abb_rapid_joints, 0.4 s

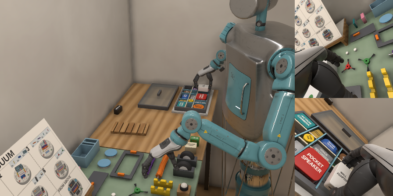R joints -51 2 66 119 67 -56 -29, 66 -545 853, 0 0 -100, 88 -47 0, 55, tips 15 11 124, 24 81 125, 6 81 125. L joints 27 25 -19 107 17 -84 25, 524 239 907, 0 0 -100, -100 0 0, 96, tips 15 12 123, 21 -106 124, 4 -106 125. Torso joints 344. Base. Camera 758 1203 1668, -18 -89 -43, -98 21 -3
T_ROB_R: MoveAbsJ [-51.3,2.1,66.1,119.2,67.5,-55.6,-28.6], vmax, fine, tool0;
T_ROB_R: g_MoveTo 54.5;
T_ROB_R: Set_thumb [15.1,11.1,124.5];
T_ROB_R: Set_index [23.8,80.8,125.4];
T_ROB_R: Set_middle [6.5,80.6,125.4];
T_ROB_L: MoveAbsJ [27.3,25.1,-19.5,107.2,17.4,-83.6,24.6], vmax, fine, tool0;
T_ROB_L: g_MoveTo 96.0;
T_ROB_L: Set_thumb [15.2,12.0,123.1];
T_ROB_L: Set_index [21.2,-105.6,124.2];
T_ROB_L: Set_middle [4.1,-106.2,125.3];
Set_torso [344.3];
Set_base [0.0,0.0,0.0];

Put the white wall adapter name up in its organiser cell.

T_ROB_R: MoveAbsJ [-49.9,3.0,64.4,115.7,67.8,-54.8,-30.2], vmax, fine, tool0;
T_ROB_R: g_MoveTo 39.7;
T_ROB_R: Set_thumb [15.3,22.2,123.5];
T_ROB_R: Set_index [22.9,75.7,124.6];
T_ROB_R: Set_middle [6.4,74.4,124.4];
Set_base [0.0,0.1,0.0];
